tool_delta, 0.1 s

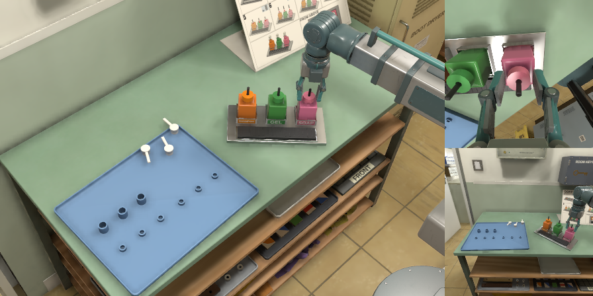R 252 1078 1076, 0 100 0, 100 0 -6, 40. Base. Camera 1184, 1 77 63, 100 -1 0

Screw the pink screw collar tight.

R500500500500500450485
